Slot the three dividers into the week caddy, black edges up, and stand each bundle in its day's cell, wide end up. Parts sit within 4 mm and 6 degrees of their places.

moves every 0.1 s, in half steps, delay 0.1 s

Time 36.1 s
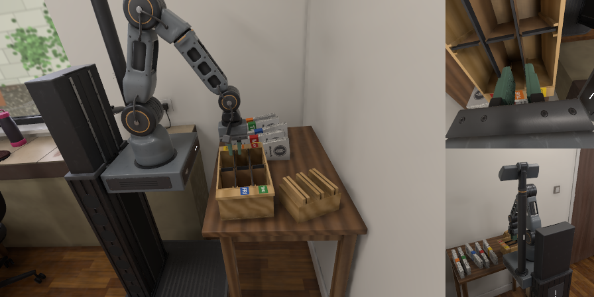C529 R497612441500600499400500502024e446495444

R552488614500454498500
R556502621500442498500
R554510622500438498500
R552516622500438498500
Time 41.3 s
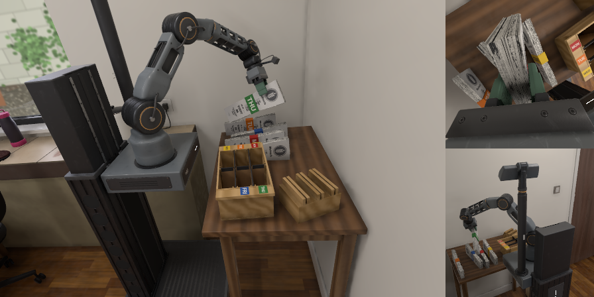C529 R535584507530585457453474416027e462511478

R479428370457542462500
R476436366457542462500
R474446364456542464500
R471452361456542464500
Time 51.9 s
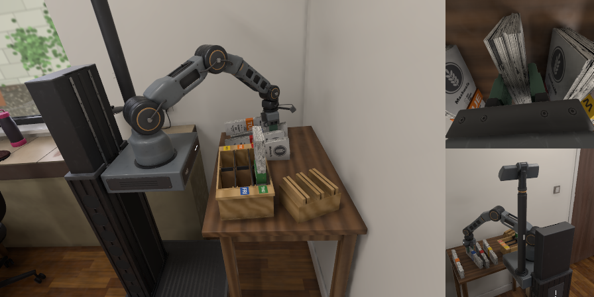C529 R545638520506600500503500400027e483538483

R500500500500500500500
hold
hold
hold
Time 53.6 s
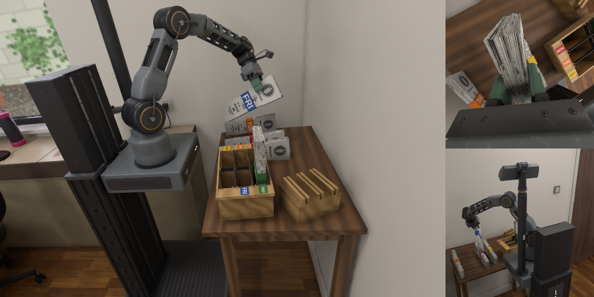C529 R529578504534581452453470417027e457506475

R428440388460544463500
R430454380461544461500
R435466373462542463500
R442474367460542463500
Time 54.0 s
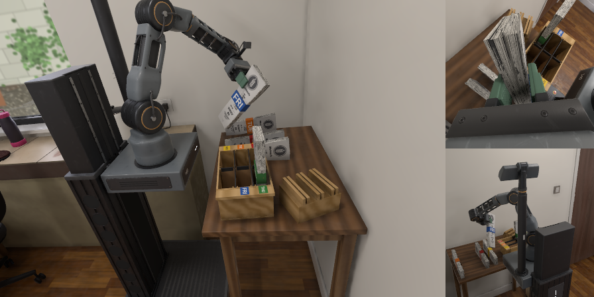C529 R515566481534554423423468444027e446498468

R449484364460544463500
R457490364460542463500
R465496362462542463500
R471500361462540463500
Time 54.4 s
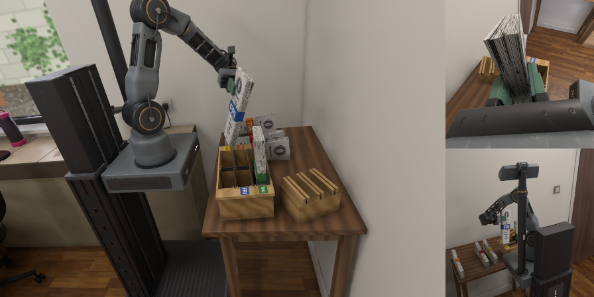C529 R505563453518523404405480477027e444496462

R480504363467536468500
R485508368475528477500
R491510389485516487500
R497510417492506493500
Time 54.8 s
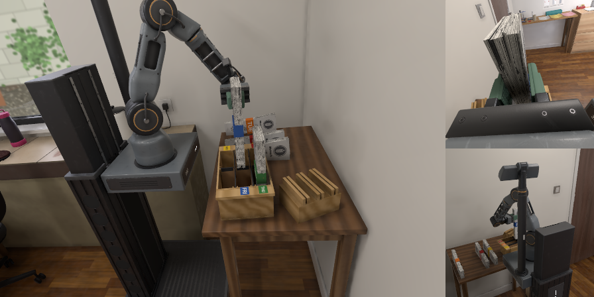C529 R500564425498501400400498502027e451497457

R501506455
R501502484
hold
hold
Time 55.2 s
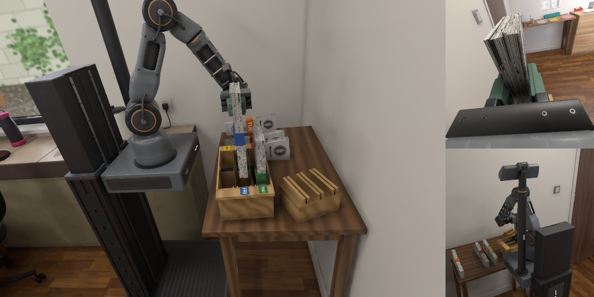C529 R500565417497500400400500503027e453498453

R500534498
R502568498
R502590498
R502594500
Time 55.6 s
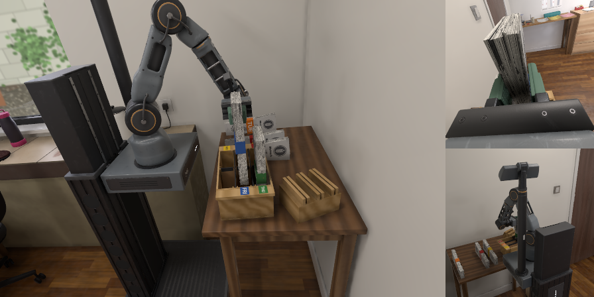C529 R501574417497499400400500503027e458500455

R500596498
R500596500
R500586500
R500570500
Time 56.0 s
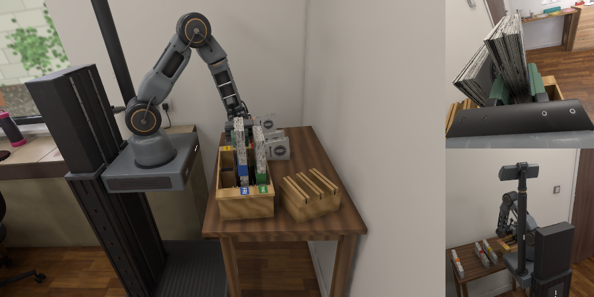C529 R500594417496499400400500504027e474512459

R500540498
hold
hold
R500504500
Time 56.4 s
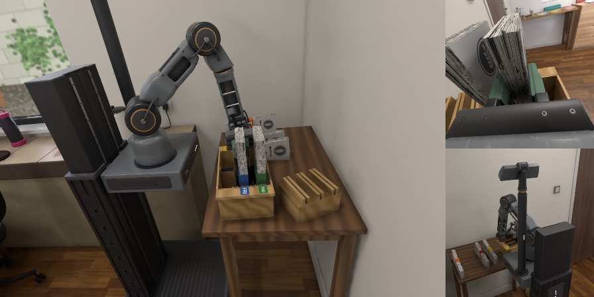C529 R500601416497499400400500503027e481519461

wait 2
R500500502
R498498502
hold
R498500502
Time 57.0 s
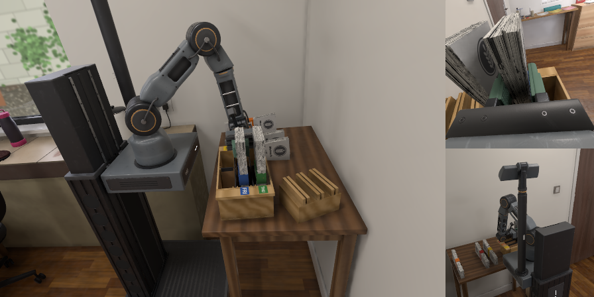C529 R500601417497499400400500503027e480519461

hold
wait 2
R500500500500500500513
hold
hold
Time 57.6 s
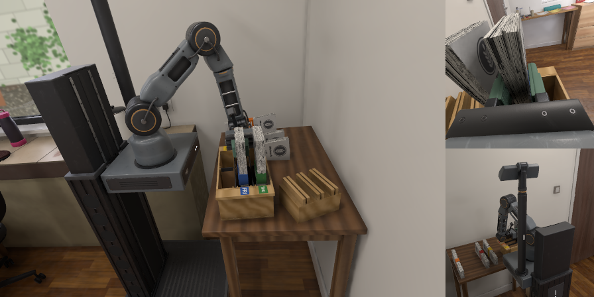C529 R500601417497499400400500503027e480519461

hold
hold
hold
hold
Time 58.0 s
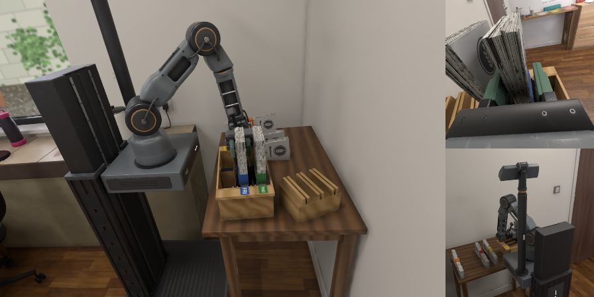C529 R500601417497500400400500503040e480519461

hold
hold
hold
hold
hold
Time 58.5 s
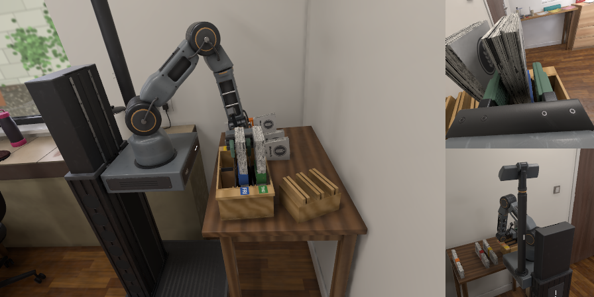C529 R500601417497500400400500503040e480519461

R500500531
R504500567502498502504
R511498600510490508500
R515498611520482518500
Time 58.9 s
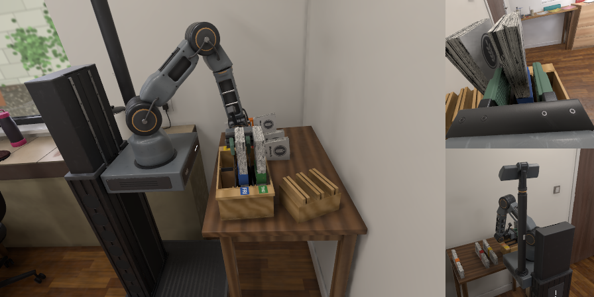C529 R500601423497500400400499503040e479519465

R522494608530472526500
R528492596538466533500
R536488586540462535500
R543486581542460534500
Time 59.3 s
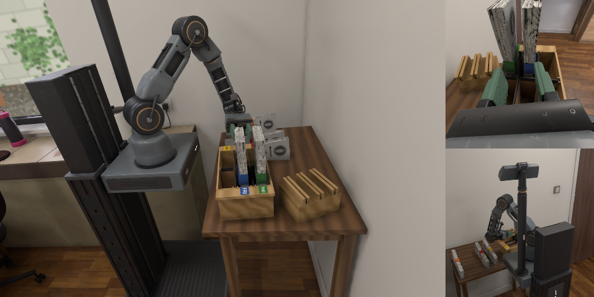C529 R505600445513520403403484484044e468513474

R551484579542460534500
R554482574540462535500
R560486571540462535500
R565492568540462537500
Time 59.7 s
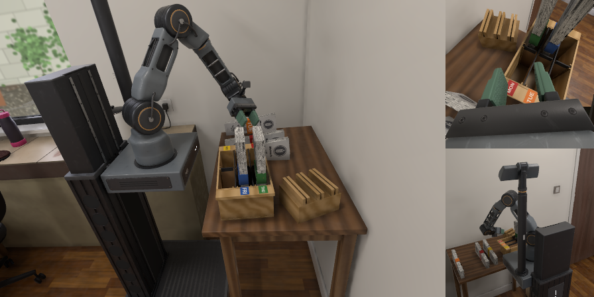C529 R515596462529552420418470451044e458504470

R565504568540460537500
R563516569540460535500
R555534570540462535500
R547550570542462534500
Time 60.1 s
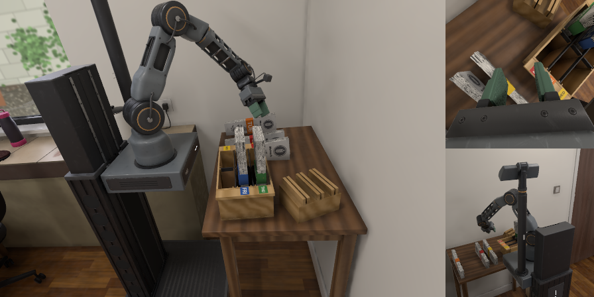C529 R528597476531579447443470423044e458503467

R534562566542462534500
R521568563539462533500
R511574561537466531500
R506578560533468530500
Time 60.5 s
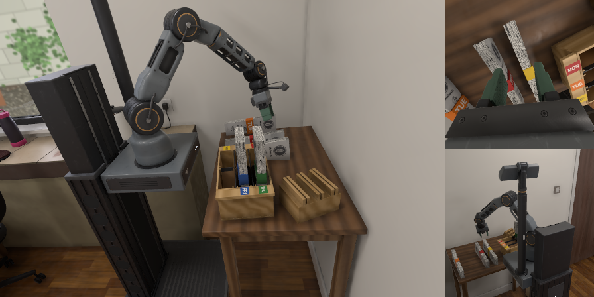C529 R536608491520596479473485405044e466509468

R503572553523478522500
R500560541515488513500
R497536523
R498514509
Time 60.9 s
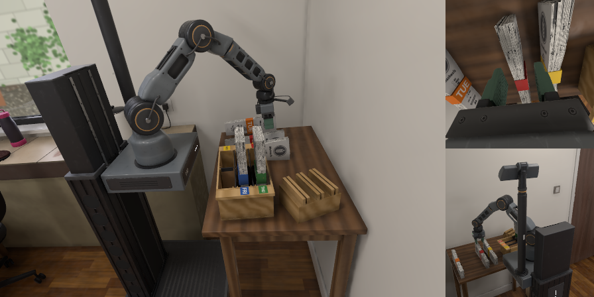C529 R537622502506600498490499401044e475518472

R498502500500500500500
hold
R500502498
hold
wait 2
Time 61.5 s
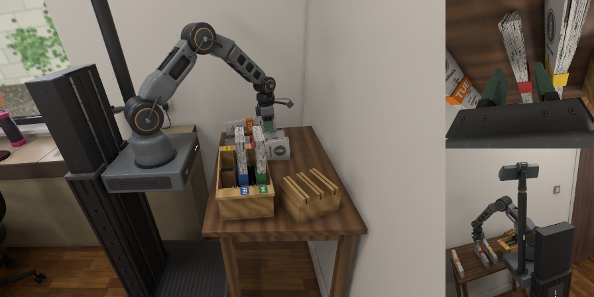C529 R537624503506600499491500400044e476519473

R500528500
R502558500500500500490
R502572500
R504560499
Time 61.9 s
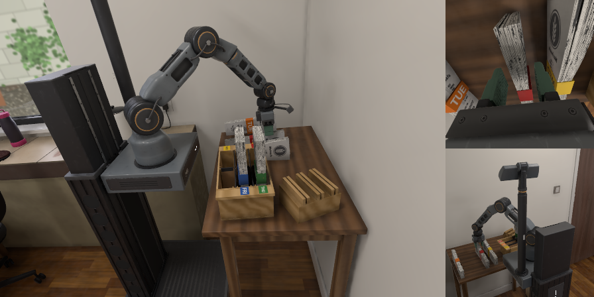C529 R537632503506600499491500400044e478523474

R502536500
hold
hold
R498498500500500500489
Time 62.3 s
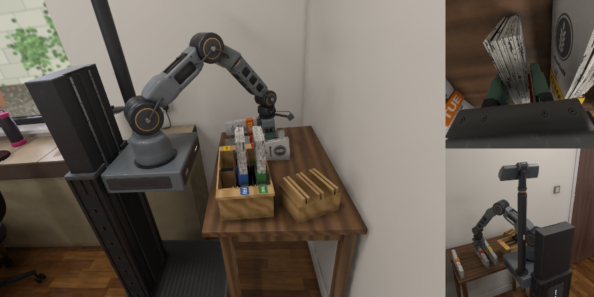C529 R537638503506600499490500400034e481528475

hold
R500500500
R500500500500500500493
hold
R500500500500500500504
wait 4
R500466500
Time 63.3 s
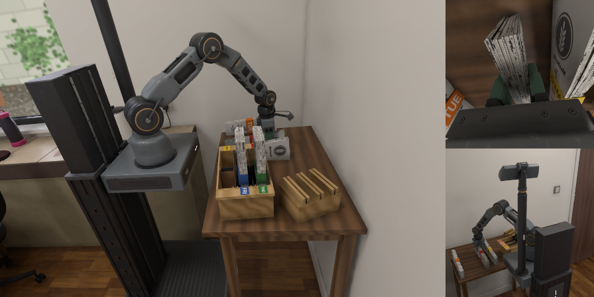C529 R537638503506600499490500400027e481527475

R500430498
R503394495497504496500
R508380490492510493500
R515376485480520484500
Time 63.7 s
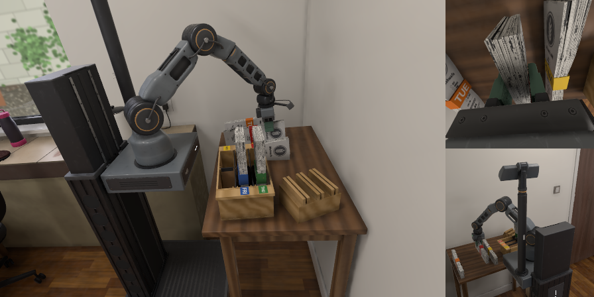C529 R538622502508600498489499401027e477520473

R521386473468532474500
R526396466461538467500
R530402459460542465500
R531406451460542465500
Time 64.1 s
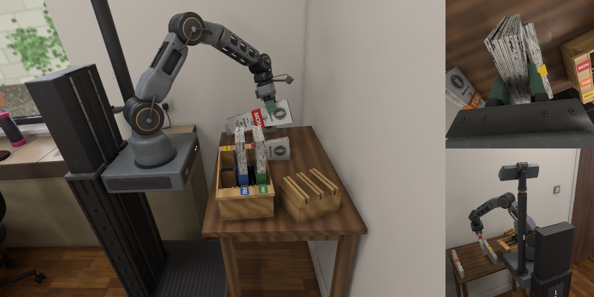C529 R542599496523594473465482408027e468511471

R529410445458542466500
R528414437458542464500
R524418430458542464500
R512424420458542464500
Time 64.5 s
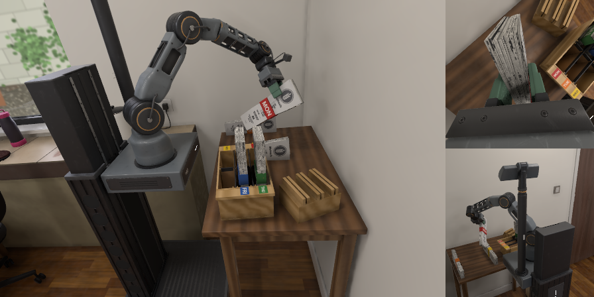C529 R548581484531574441435471430027e466510472

R499430415458542466500
R476440413458542466500
R456450415460542465500
R433462426460542463500
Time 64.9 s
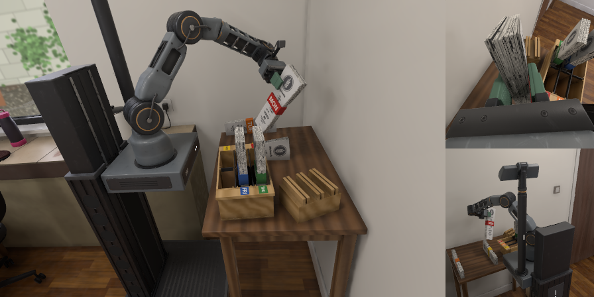C529 R546567467524546414411475461027e467510471

R417472436458542466500
R403480447459540468500
R397486456463538471500
R405492467475526479500
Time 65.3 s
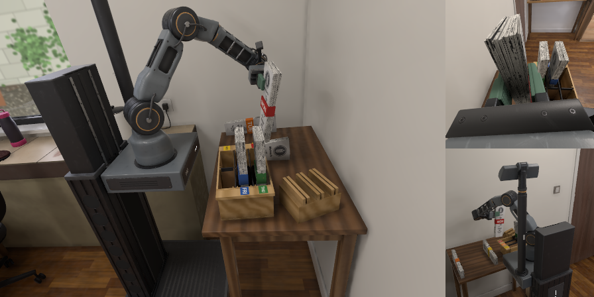C529 R528561455506516401401492493027e464507468

R424496477487516488500
R455500489
hold
hold
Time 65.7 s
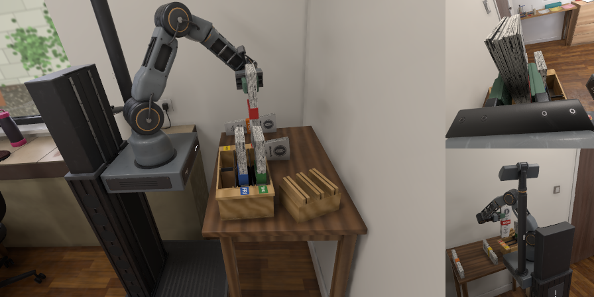C529 R515560451497507400400500503027e459504466

R500502500498500500500
R500500498
hold
R501504496
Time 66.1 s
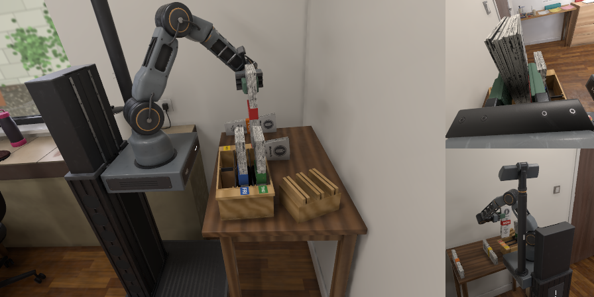C529 R515560451497506400400500503027e460504467

R500518480
R499536465
R499556465498500500500
R499572478496500501500
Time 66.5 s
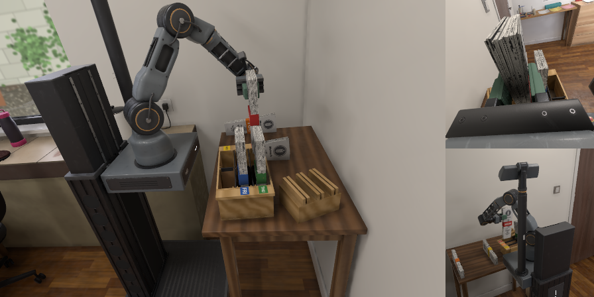C529 R515565446497506400400500503027e461504466

R501586494494500501500
R500594502494500501500
R501598506496500501500
R501596506496500501500
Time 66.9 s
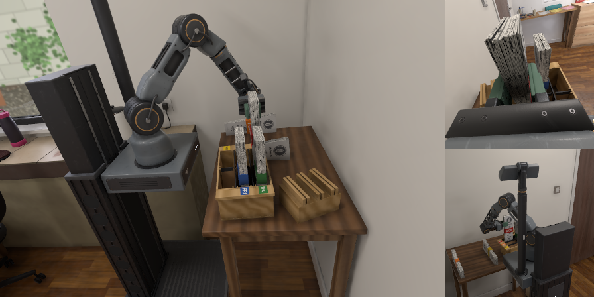C529 R515584444497502400400499503027e470513470

R501584506496500499500
R499568504
R498540502498500500500
hold
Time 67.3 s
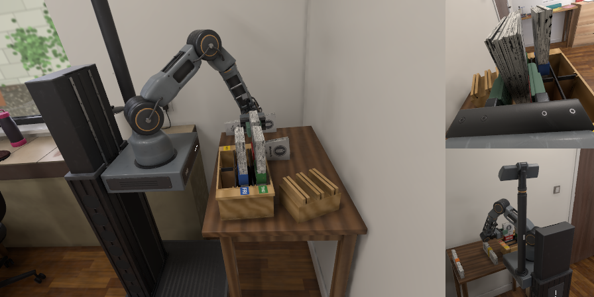C529 R515600446496500400400500504027e479525475

hold
hold
R502500502
R502498502
hold
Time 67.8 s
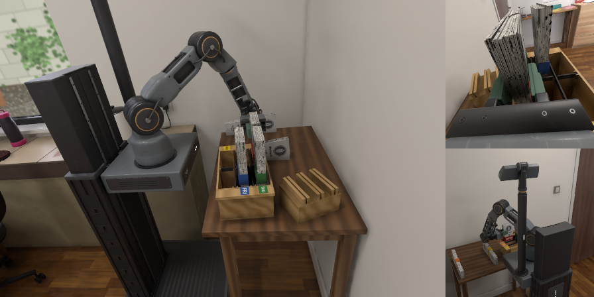C529 R515600446496499400400499504027e480527476

R500500500
R500500500
hold
hold
R500500500500500500513
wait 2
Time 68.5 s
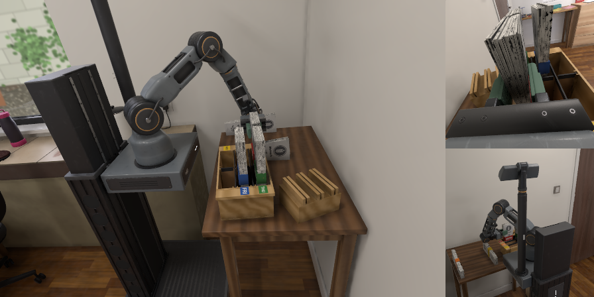C529 R515600446496499400400499504027e480527476

hold
hold
hold
hold
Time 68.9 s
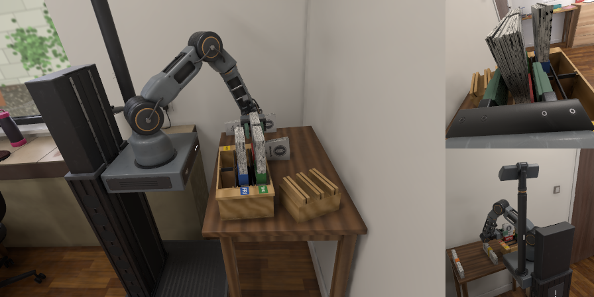C529 R515600446496499400400499504040e480527476

hold
hold
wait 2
R500500531
R503502565502498502504
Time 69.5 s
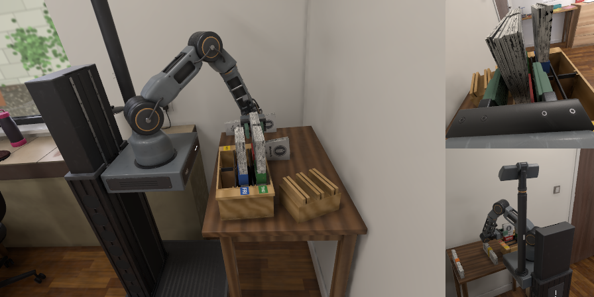C529 R515600446496499400400499504040e480527476

R513506600510490508500
R521510612520482516500
R529514608530472524500
R535518597535466531500
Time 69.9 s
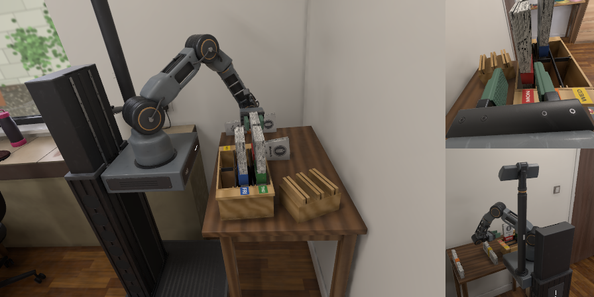C529 R518602467505509400401492494044e477529485

R541522589540462535500
R543524589540462535500
R541526589540462535500
R539528590542460534500
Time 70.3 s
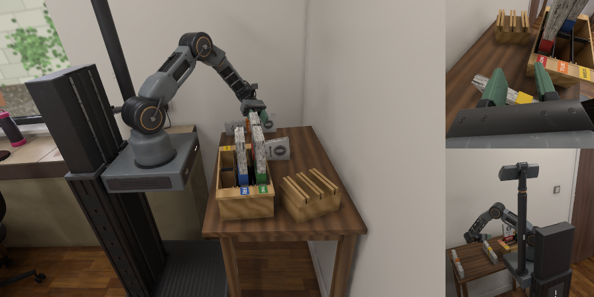C529 R526606486524538411410474465044e471527489

R537530590542460534500
R534528593542462534500
R528528596540462537500
R522528597542460536500
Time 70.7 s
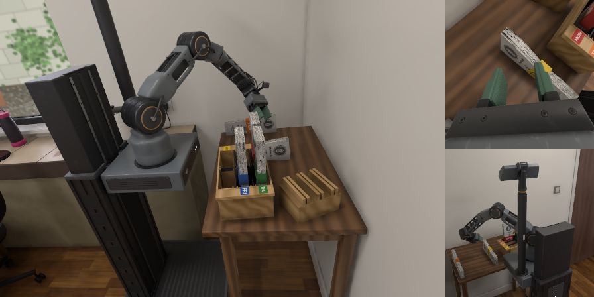C529 R534612505532568434431469434044e469527491

R517528599542460534500
R513526600542462534500
R509526600542462536500
R507522601542462536500
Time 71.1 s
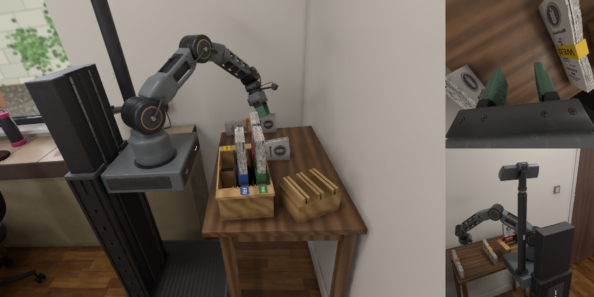C529 R536618526526590465460477411044e471529492

R503522604540462535500
R500522606537466531500
R497520595527476521500
R497514574515488511500
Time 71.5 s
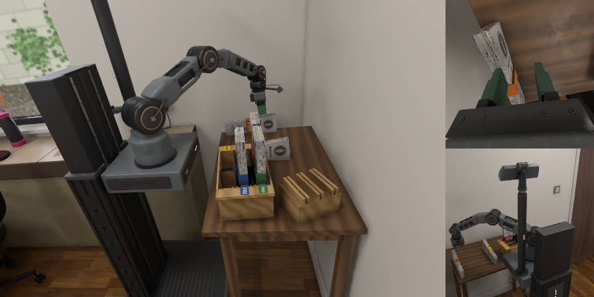C529 R537622548509600495487496401044e475540495

R498508541507496505500
hold
hold
hold
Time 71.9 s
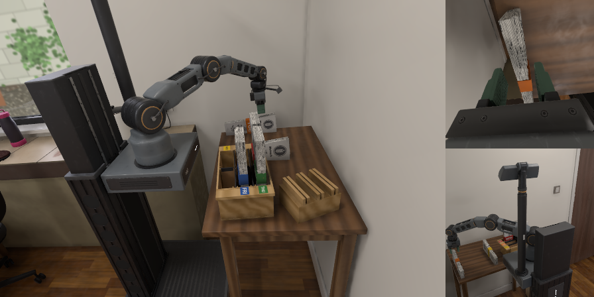C529 R536624555505600499490500400044e476549498

R500500500
hold
R500504500
R504530499
R506556499500498500490
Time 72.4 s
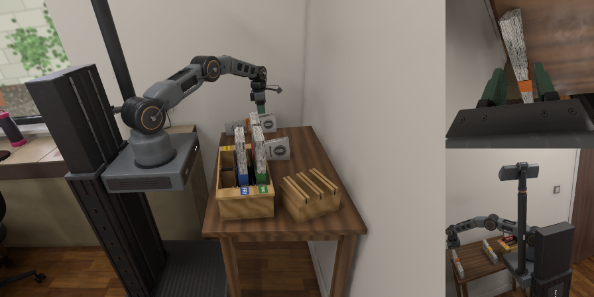C529 R537624555506600500490500400044e476549498

R508568498
R506562499
R504538499
hold
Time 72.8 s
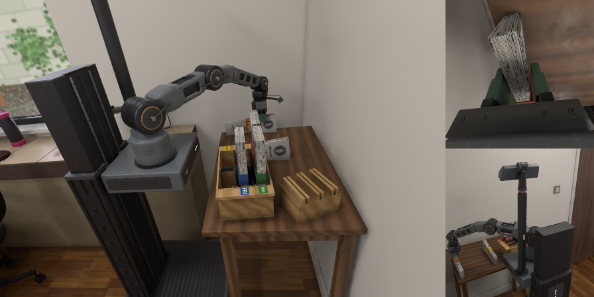C529 R538637555505600500491500400034e478558499

hold
R500500500500500500489
hold
hold
